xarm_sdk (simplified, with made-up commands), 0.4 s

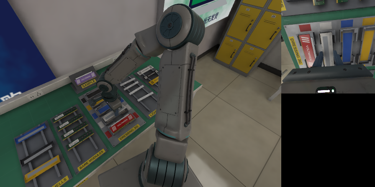R 431 58 44, 0 0 -100, 97 23 0, 34. Base. Camera -6 115 674, 59 -29 -76, -44 -90 0
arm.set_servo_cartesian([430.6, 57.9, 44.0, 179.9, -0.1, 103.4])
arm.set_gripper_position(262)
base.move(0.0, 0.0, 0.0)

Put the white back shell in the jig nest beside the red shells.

arm.set_servo_cartesian([430.4, 58.1, 42.1, 179.9, 0.0, 103.2])
arm.set_gripper_position(192)
